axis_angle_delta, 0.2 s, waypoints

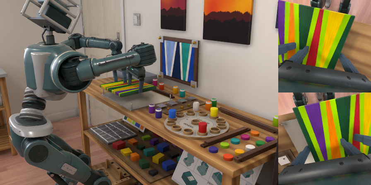R 452 -52 88, -1 19 -98, -2 98 19, 101. L 447 106 89, -1 -19 -98, -2 98 -19, 101. Base. Camera -365 -1425 541, 50 81 -29, 85 -53 -3

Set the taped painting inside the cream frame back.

right position: 0.1 -2.1 0.2; rotation: 1.00 -0.02 -0.01 0.5; gripper: 10.0
left position: 0.2 -2.6 0.2; rotation: -0.96 -0.25 -0.11 0.9; gripper: 10.0
base: 0.0 0.0 0.0
